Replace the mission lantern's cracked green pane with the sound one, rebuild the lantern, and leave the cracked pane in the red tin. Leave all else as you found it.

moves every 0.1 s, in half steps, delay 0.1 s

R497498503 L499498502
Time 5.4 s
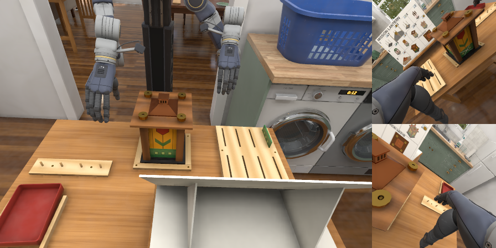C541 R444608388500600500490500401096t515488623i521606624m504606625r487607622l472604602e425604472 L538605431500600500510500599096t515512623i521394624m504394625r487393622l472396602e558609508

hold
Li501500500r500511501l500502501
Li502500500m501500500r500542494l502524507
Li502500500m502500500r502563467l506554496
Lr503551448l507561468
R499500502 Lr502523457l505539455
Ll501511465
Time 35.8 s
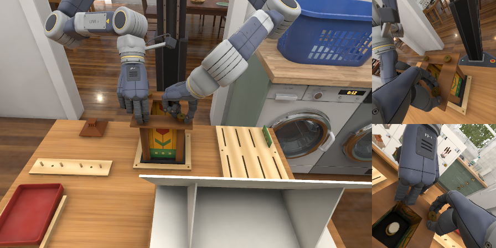C541 R473597368501600500492500400023t515527625i523564626m506565625r490540566l479539560e410566430 L501597368499600500558500418022t516472625i524435626m506435625r490460566l479461560e553534404

R500500503500490503500t502517496i499493498m500494498r500500497l500500497e491496498 L500498503500488497500t501486496i499506498m500505498r500500497l501500497
R500500503500420503500t502522493i499490497m500491496 L503500503500420497500t501478492i498510496m499507496e580522528
R497500503500394503500r500500497l501500497 L502498504500394500500t501480493r500500497l501499497
R497500503500392500500t501522493i499490497m499491497r500500497l501501498e423462513 L500498503499394502500t502480493i498511497m500509496r500500497l501500497
R499500502500398500500l501501498 L500498503499400502500r500500497
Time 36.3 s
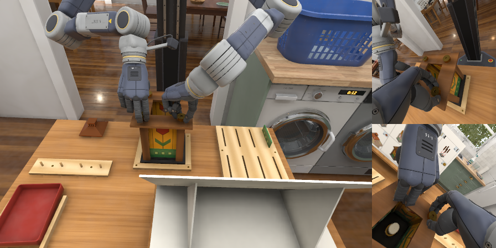C541 R474597368500600500531500405019t516529624i524563625m507564624r491540562l479539556e397562433 L501597368501600500585499447018t514469624i524436625m506436624r490460563l479461556e570541413

R497500500500406500500r499500497l500500498 L499498502499406502500r500500497l500500498e569526558
R497500500500410500500l500500498 L499498502500410500500r500500497l500500498
R498500499500412500500r500500497l500500498 L500498503500414500500
R498500499501412498500 L500498503499416502500t504480494m499509497r500499498l500499498e525532546
R498500499501414498500t499520493r500501498l500501498 L499498502499416502500
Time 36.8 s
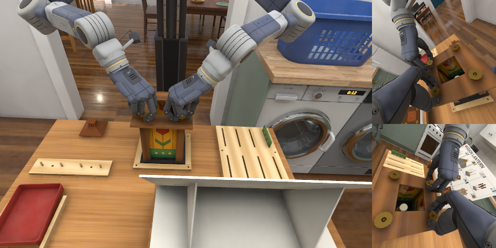C541 R473597368499600500593501462018t517530624i524562625m505564625r490540558l479540553e391549426 L501597368501600500595499531018t514469624i524437625m507436624r490460559l479461553e584548427

R498498499500414497500 L500498500500416500500
R498500499500412497500 L500500500500414500500t504479493r499499499l500499499
R501500498500410500500r500501499l500501499 L500500500500412500500
R501500498500404500500 L500498500500404500500
R501500498500394500500t498516495i498492498m500492497e598448435 L500498500500394500500t503484495i499509497m500507497r500499499
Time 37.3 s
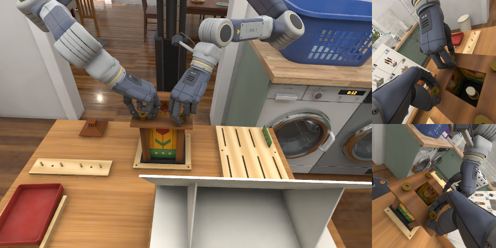C541 R473597368499600500590501544018t517530624i524562625m505564625r490541557l478542551e407542412 L501597368500600500541500591018t515470624i524437625m506436625r490459557l478459551e577559432

R501500498500390500500t499506498i499497499m500497499 L500498500500390500500t501494498i499503499m500503499
R503498500501394498500t500499500i500501500m500501500r500499501l500499501 L500498500500396497500t500501500i500499500m500499500r500501500e409514460
R502498501501432498500t500498500i500502500m500502500 L502498501500432497500t500501500i500498500m500498500r500501501
R503498503500474500500t500497500i500503500m500503500 L502498501500474497500t500502500i500496500m500496500
R502498504500494500500t499496500i500503500m500504500 L500500503t501502500i500495500m500496500
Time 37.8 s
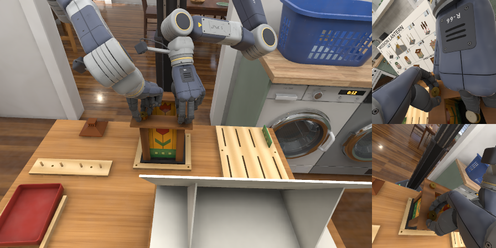C541 R473597368500600500531500595023t517528624i524565625m505566625r490541557l478541552e427533403 L501597368499600499462500592023t514473625i524435625m506435625r490459557l478459551e560564426

Lt501503499r500500502l500501501
Ri500503500r500500501l501500501 Lt501503499m500498500r500501506l500502505
R500498503500524500500t499499500r500500503l500500503 L500500503500526500500t500502500l500501504
R500500503500570500500m501500500l500499503 L500500503500570500500r500500503e561492523
R497500503498600499500t499499500r499501505 L499500504501598498500r500500502l501500502
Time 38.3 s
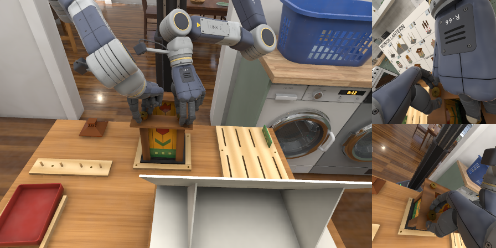C541 R474597368500600500543500590030t516524624i524569625m505570625r490541559l478541554e420536405 L501597368500600500476500597031t515477624i524431625m506431625r490460563l478461555e567563428

R497498503498608499500r500500505l501498503e393542550 L499498504500608500500t500499500r500500502e584468524
R499498504500604500500i499501500 L499498504500606500500
R500498503500596497500r500499503l501499503 L502498501500596500500r500500502l500500502
R502498501500588497500e439530556 L502498501500588503500
R500498503500584500500 L502498501500586503500l500500502
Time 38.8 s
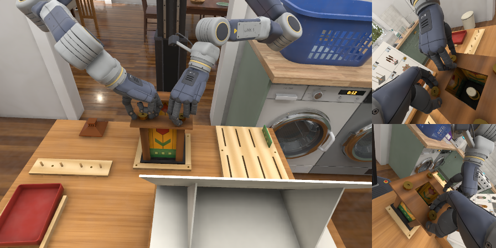C541 R473597368500600500599500515031t516524624i523570625m506569625r490540565l479539558e396547420 L501597368501600500566499575031t515476624i524431625m506430625r490460565l479461558e584552430

R500498503500584500500l500500501 L503498500502584501500
R500498503500584497500 L500498500502582501500
R500498503498582499500 L499498502499582502500
R501500506500582500500 L499498502499584502500
R502500504500584500500e517530514 L499498502500586500500
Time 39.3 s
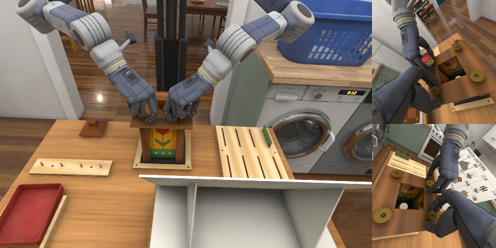C541 R473597368500600500580500440031t516524624i523570625m506569625r490540566l479538559e390553430 L501597368500600500600500505031t515476624i524431625m506430625r490460566l479461559e579545421

R499500502500588500500t499503500i500497500m500497500 L499498502500588500500t500497500i500503500m500502500
R499500502500596500500t499505500i500495500m500496500 L500498500500596500500t500495500i500505500m500504500
R499500502502606501500m500495500e575538481 L500498503500604500500e401456435
R499500502502610501500t500504500i500495500m500495500 L500498503498608499500t500496500i500505500m500504500
R500500503500600503500t501502500i500499500m500500499e587512462 L499498502498598499500t500501500m500504500
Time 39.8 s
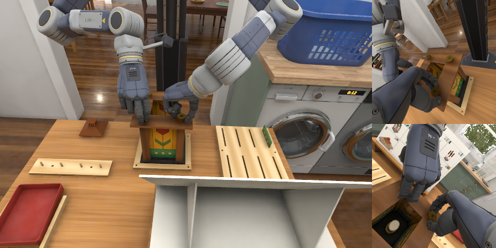C541 R473597368501600500501500400024t514527624i523565625m506565625r490540566l479538559e406564429 L501597368500600500564500423023t515472624i524435625m506434625r490460566l479461559e556536405

R500500503500526503500t502510498i500497499m500498499r500500498l500501499 L500500503501524498500t500494498i499503499m500502499
R500502503500440503500t502517495i499494498m500494497r500500497l501501498e452490515 L503500503500440497500t501485496i498506498m500504498r500500497l500500498e557518518
R499502504500400503500t502521493i499492497m500492497l501501497 L505500504498400499500t502479493i498510496m500507496l501500497
R499500502500392503500r500500497e421464518 L502500504499392502500t503481494m500508497r500500497e604540556
R499500502500396500500t501520494i499491498m499490497r500500497l500500498 L500500503499396502500t504480494i499511497m500509497r500500497l501499497
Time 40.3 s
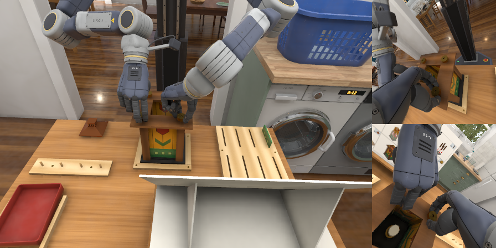C541 R474597368500600500523500403019t516530624i523563625m506564624r490540563l479540557e397560431 L501597368500600500580500440019t514470624i524436625m506436624r490460563l479461557e568540411

R499500502500404500500i499491498r500500497l500500498 L500498503500404500500r500500497
R497500500500410500500r500500497l500500498 L500498503500408500500i498510497r500500497l500500498e560522553
R498500499500414500500 L500500503499412502500t504481494r500499497l500500498
R498500499501416498500t500520494r500501497l500501498 L500500503499416502500e532530549
R500500500501416498500 L500500503499418502500r500499498l500499498e515538543
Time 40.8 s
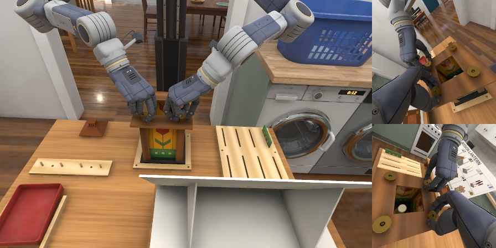C541 R473597368499600500590501456018t517530624i524563625m505563625r490540559l479540554e390548426 L501597368500600500597500524019t515470624i524436625m506436624r490460559l479460554e583547426

R500500500500416500500t498520494l500501498 L500500503500416500500
R500500500500414500500 L499500504498414499500
R500500500501412498500t498519493r500501499l500501499 L497500503498414499500i498511497r500499499l500499499
R500500500501406498500 L499500502499408502500
R500500500500398500500e594456434 L499500502499400502500
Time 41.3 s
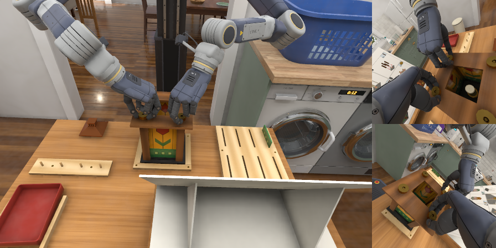C541 R473597368500600500594500535018t516530624i524563625m505563625r490541557l478541551e404542413 L501597368500600501549499587019t515470624i524436625m506437624r490459557l478459552e579559432

R502500501500392500500t499510497i499495498m500495498 L499500502498394499500t502489497i499506498m500504498
R502500501500388500500t500501500i500499500m500499500 L499500502500390497500t500499500i500501500m500501500e408522462
R502500501502430501500t500499500i500502500m500501500 L499498502498430499500t500501500i500499500m500498500r500501500
R502500501502520501500t500498500i500503500m500503500 L499500502498520499500t500502500i500497500m500497500
R500500503500584500500t500497500i500503500m500504500r500499500e415528529 L499500502500586497500t501503500i500496500m500496500e568486527
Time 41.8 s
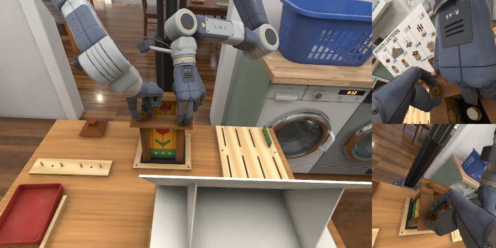C541 R473597368499600500544501590022t517528624i524565625m505565625r490542556l478542551e420536404 L501597368499600500476500597022t514473624i524435626m506435624r490459557l478458551e566564429

R499498504498606499500t500495500i500504500m500505500r500499502l500499501 L499498504498606499500i500496500
R502496504500606497500t499496500i500504500m501504500r500500504l501497503 L499498504500606500500e577456513
R502498501500598497500i499505500m501502500r500499504l501498505 L500498503500600500500i500498500r500500501l500501501
R502498501501592498500i500502500r500499506l501499505e436526554 L503498500499594502500
R500498503501588498500 L501498498500588503500r500500502l500500501
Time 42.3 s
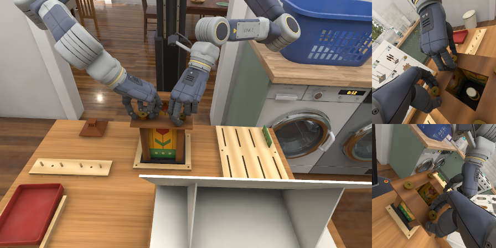C541 R473597368499600500599501516032t516524624i524571625m506570625r490540561l479539555e396545419 L501597368501600500565499576029t515475624i524431625m506432625r491459557l478459552e584552431

R500498503500584497500i500499500r500501503 L500498500499584502500l500500502
R502498504498584499500r500500502l500500502e479536545 L499498502499586502500m500499500r500500502
R502498504500586500500 L499498502500586500500r500500502l501501502
R500498503500586500500l500500502 L499498502500588500500t500501500
R499500502500588500500 L500498503500590503500r500500502l501501502
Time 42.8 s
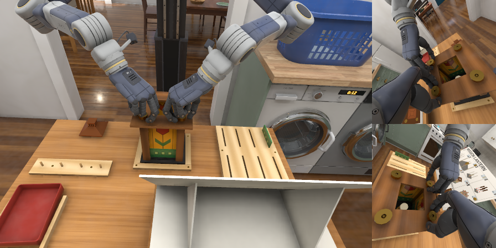C541 R473597368500600500579500439032t515523624i524570625m506570625r491540565l479539559e390553430 L501597368501600500600499504030t515475624i524430625m506431625r491459560l478460554e578545420

R499500502500592500500i500501500 L500498503502592501500t500499500i499501500m500499501r499500506l500501505
R502500501500600500500t500506499i500498500m500498499r499501500l500500499 L499500502500600500500t500494499i499503499m500502500r499500504l500501504e413458435
R500500500502608501500t500504500i500497500m500496500r499501501l500499500 L499500502498606499500t500496500i500505500m500503500r500500504l500500503
R499500502502610501500t500504500i500496500l500499500 L500498503498608499500t500496500m500505500
R497500503500600503500t500498501i500496501m500497501l500500501e585508461 L500498503500598500500t500502500i500504500m500504500r500500501
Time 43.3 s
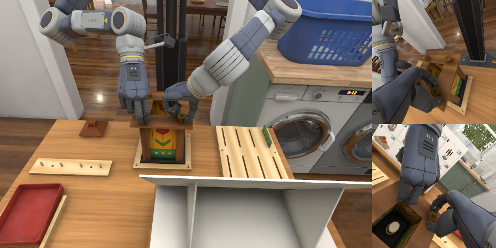C541 R473597368501600500497500400027t515526624i524568625m506568625r490540566l479539559e408565429 L501597368500600500561500421024t515472624i524434625m506433625r490460566l479461559e554536405

R499502504500560503500t500498500i500496500m500496500 L500498503500558500500t500502500i500504500m500504500
Rt500501500i500498500m500498500 Lt500492498i499503499m500502499r500500499l500500499
Rt501509498i500497499m500497499r500500499l501500499 Lt501483496i499507498m500505498r500500497l500500497
R500500503500500503500t501517496i499494498m500494498r500500497l501500497 Lt502478493i498510496m500508496l501500497
Rt502522493i499491497m500491496 Lt502480494r500500497
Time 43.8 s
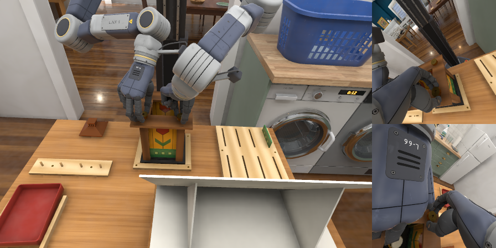C541 R473597368501600500461500408022t515527624i524564625m506564625r490541566l479539560e414565426 L501597368499600500529500404020t515471624i524436625m506436625r490460564l478461558e547533403

R500498503500490500500i499491497r500500497l501500497 L500498503498490499500t503480494i498511497m500509497r500500497l501499498
R499498502500448500500i499491497m499491496r500500497l501500497 L500500503498450499500l500500498e548512510
R500498500500408500500e422490530 L502500504500410500500t503483495i499509497m499507497r500500497l500500498
R500498503500394500500t501520494r500500497l500500498 L502500504500394500500t502486496i499509497m499506497r500500497l500500498
R500498503500394500500m500492497r500501497l500500498e422464517 L503500503500392500500t503483495m500507497l500499498e600542557
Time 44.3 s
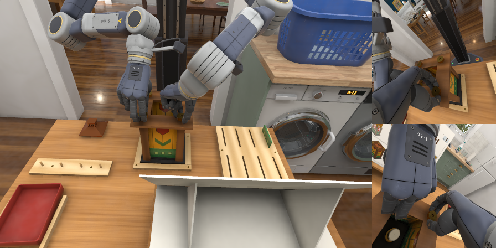C541 R473597368500600500507500400019t516529624i524563625m506563624r490540561l479539555e401563431 L501597368501600500569499428019t514471624i524436625m506436625r490460560l479460554e563539409

R500498503500398500500 L503500503500398503500t504481494i498510497m500508497r500499497l500499498
R499500502500404500500r500501497l500501498 L500500503499406502500t505480494l500499498
R499500502500410497500 L500500503499410502500e559522555
R499498502500412497500 L500500503499410502500m500509497r499499499l500499499
R500500500501414498500r500501499l500501499 L500500503499412502500e528530548
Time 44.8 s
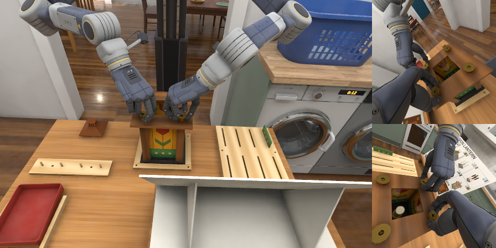C541 R473597368499600500584500446019t515530624i524563625m506563625r490541557l478540552e390550428 L501597368501600500599499512019t514470624i524436625m506436624r490459557l478459551e582546424

R500500500500414500500 L500500503500414500500e509542543
R502498501500412500500 L500500503500414500500r500498499
R502498501501412498500i498490497r500501499l500501499 L499500502500414500500
R500500503501410498500 L499500502500412500500
R500500503500404500500 L499500502500404500500
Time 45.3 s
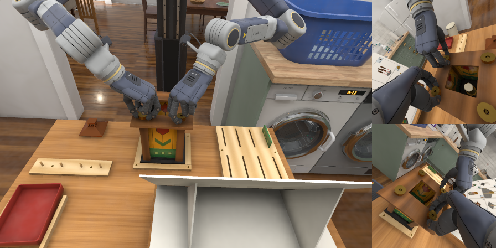C541 R473597368500600500597500525019t516530624i524563625m506563625r490543556l478541551e401544415 L501597368500600500558500582019t515470624i524436625m506436625r490457556l478458551e580558433

R500500503500396500500t500516495i498491497m500492497e598454435 L499500502498396499500t503483495i499509497m500508497
R500500503502390501500t500507498i499496499m500497499 L500500500500392497500t501493498i499504499m500503499
R502498501502396501500t500499500i500501500m500501500 L500500500501396498500t500501500i500499500m500499500e412514460
R502498501502466501500t500498500i501502500m500502500 L499500502498464499500t500501500i500498500m500498500
R500500503500552500500t500497500i500503500m500503500 L500500503500552497500t501502500i500496500m500497500e543492517
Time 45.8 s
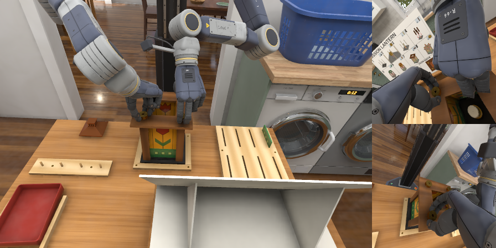C541 R474597368500600500540500592022t516528624i524565625m506565625r490543556l478542551e423535403 L501597368499600500472500596022t514473624i524436625m506435625r490457556l478458551e563565429

R498500506500596500500t499496500i500503500m500503500e400534538 L500500503500598497500t501502500i500496500m500496500
R499498504500608500500t500497500 L500498503500608497500
R502496504501604498500 L501500506501604498500t500501500e569452504
R500496503500596497500m500501500r500499502l500499501 L502500504502598501500t500501500i500499500m500499500r500501502l500500502
R500498503498590499500t500499500m500501500l500498504e440526555 L503498500500592503500t500501500r500502506l501502505
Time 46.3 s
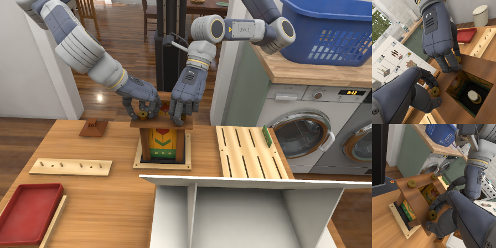C541 R473597368500600500597500526029t516525624i524569625m506568625r490543556l478542551e398545418 L501597369501600500557499582029t515475624i524432625m506431625r490457556l478458551e582555432

R500500503500588500500i500501500m500502500r500498506l501497504 L501498498499588502500i500499500m500499500r500502504l500501503
R500500503501586498500r500499504l501499505 L500498500500588500500r500503504l501502505
R502498504501584498500 L499496502502586501500r500502504l500501504
R500498503500584500500r500500502l501500502 L499498502502584501500
R500500503500584500500l500500502 L500498500500584500500
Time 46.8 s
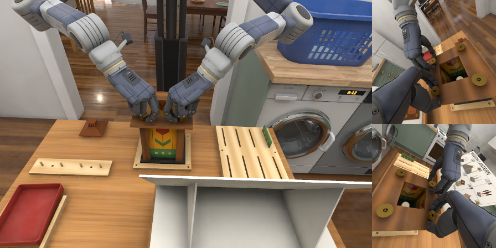C541 R473597368500600500584500446031t516524624i524570625m506570625r490541562l478539557e389550429 L501597368501600500599499513030t515476624i524431625m506430625r490461563l478461558e580546422

R500500503500586500500r500500502 L499498502500586500500r500499502l501500501
R500500503499592502500t499504500i500496500m500496500r500499503l500500502e543542501 L500498503500592500500t500495500i500504500m500504500
R500498500499600502500 L500500503500600500500
R500498500500608500500i500496500m500496500r500500502e583534474 L499498502500606500500i500504500m500504500e395452439
R499502502502610501500t500498500i500496500m500496500 L499498502500608500500t500496500i500504500m500504500
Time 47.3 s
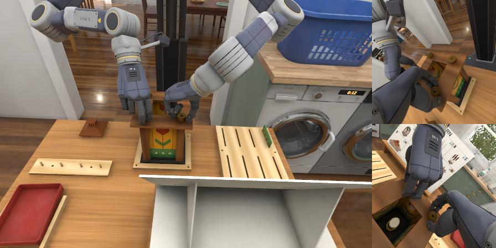C541 R474597368501600500512500401025t514526624i524566625m506567625r490540565l479539559e403561428 L501597368500600500572500431024t515472624i524434625m506434625r490460566l479461559e559537407

R497502503500568503500t501501500i499500500m501500500 L499498502500566500500t500497499i499500500m500501500
R499500504500482503500t502508498i499498499m500498499r500500499l500500499e486496502 L500500503498480499500t500489497i499504499m500504499r500500498l500500499
R500500503500416503500t502517496i499494498m500494497r500500497l501500497 L502500504498416499500t501482494i499508498m500506497r500500497l500500497e584528529
R499500504500394503500t502522494i499491498m499491497 L502498504500394500500t502480493i499510497m500508496
R497498503499394502500i499492498m500492497r500500497e425456514 L502498504500394500500t503480494i499511497m499510496r500500497l501500497
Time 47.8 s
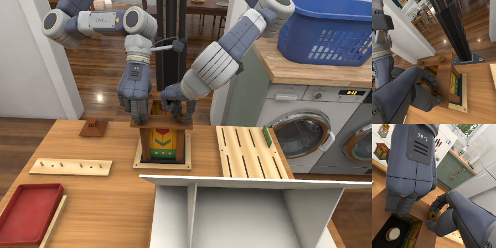C541 R474597368500600500513500401020t517529624i523563624m506564624r490540564l479539557e398560430 L501597368500600500574500432019t514470624i524435625m506436625r490460563l479461557e565540410

R499500502500402500500t500519494i499492498m500491497r500500497l501500498 L500498503500402500500i498510497r500500497
R497500500501408498500i499491497l500500498 L500498503500410500500l501499498e563528556
R497500500501414498500r500500497l500500498 L500498503499414502500m500509497r500500497l500500498
R498498499500416500500r500500497l500500498 L500498503499416502500e543516545
R498498499500416500500 L500498503499418502500r500499497l500500498
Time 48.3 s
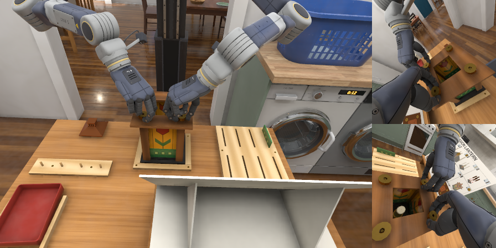C541 R473597368499600500585501447018t517530624i524563625m506564624r491540560l479539554e388546426 L501597368500600500599500515019t515469624i524436625m506436625r490460559l479460554e582547425

R498500499500416497500t499518494r499501498l500501498 L499500502500418500500
R498500499500416497500 L499500502500416500500
R500498500500414500500 L499500502500416500500t503480493r499499499l500499499
R500498500500414500500r500501499l500501499 L499500502500416500500
R500500500500408500500e579466440 L499500502500408500500
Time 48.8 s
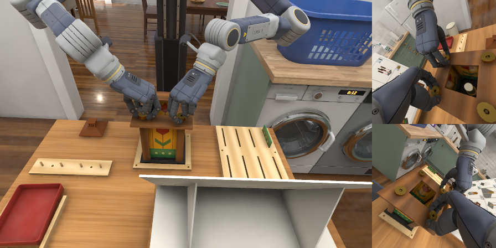C541 R473597368499600499597501525018t517530624i524563625m506564625r490541558l479540552e400543415 L501597368500600500559500581019t515470624i524436625m506436625r490459557l479460552e582555431

R500500500500396500500t499516495i498492498m500492497r500501499 L499500502500398500500t503482494m500508497r500499499l500499499
R500500500500390500500t499507498i499496499m500496499 L500500500500392500500t501492498i499504499m500504499e414532469
R502500501503392500500t500499500i500501500m500501500r500499501l500499501 L500500500501390498500t500501500i500499500m500499500r500501500l500501500
R502498501503424500500t500498500i500502500m500502500r500499501 L500498500500422497500t500501500i500498500m500498500r500501501l500501501
R502498501500466500500t500497500i500503500m500503500 L500500503500468497500t500502500i500496500m500496500
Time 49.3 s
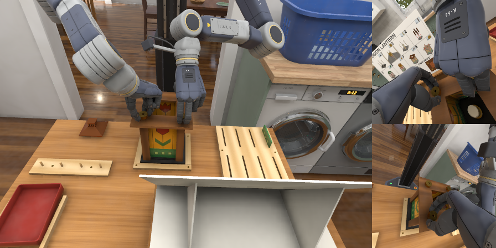C541 R473597368500600500537500593021t517528624i524564625m506565625r490541557l478540552e426533403 L501597368499600500468500595022t514472624i524435625m506435625r490459556l478459551e562563426

Rt500497500i500503500m500503500 L500500503t501502500i500496500m500496500
hold
Lt501501500i500499500
Rt499499500i500501500m500501500r500500502l501499503
Rt498499500i500502500m500501500r500499506 Lt500501500m500499500r500500503l501500502
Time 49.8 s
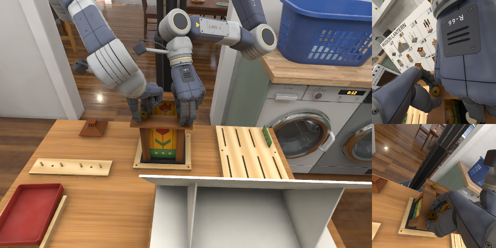C541 R473597368500600500529500596028t517525624i524568625m506568625r490541558l478540552e427533402 L501597368500600499461500592029t515475624i524431625m506431625r490459557l478459552e561563425

R501498506t498499500 Lr500501504l501500503
Rm500501500l500500502 Lt500501500i500499500l501501503
Rr500500502 Lr500500505l500500502
Rr500500502l500500502 Lr500500504l500500502
Lr500499503l500500502
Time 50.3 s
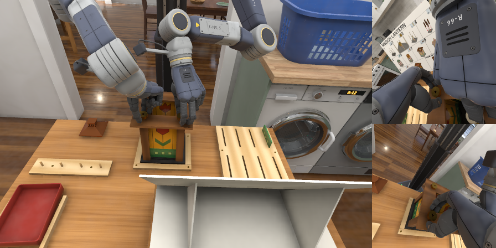C541 R473597368500600500529500596030t515525624i524570625m506570625r490540564l478539556e427533402 L501597368500600500461500592030t514476624i524430625m506430625r490460563l478460556e561563425

R500498503500514500500r500500502l501500502 L500500503500514500500r500500502
R500498503500556500500t500499500r500501501e447512511 L499500502500556500500l500500502e550490517
R499500504500592500500l500500502 L500498503500592500500r500500501
R498500506500606500500e391538546 L500498503500606500500e587470529
R499498504500608497500l500500501 L499498504500606500500l501501501
